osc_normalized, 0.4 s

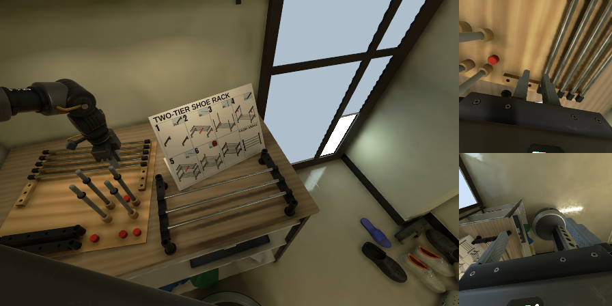R 383 -420 395, 0 0 -100, -84 -54 0, 110. L 494 533 102, 0 -1 -100, 91 41 -1, 24. Head 13 49. Camera 126 17 706, 64 14 -76, 22 -98 0

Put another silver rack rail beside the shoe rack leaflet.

[0.000, 0.000, 0.000, 0.000, 0.000, 0.000, -1.00, -0.062, 0.552, -0.143, 0.000, -0.002, -0.059, 0.57, 0.000, 0.000]
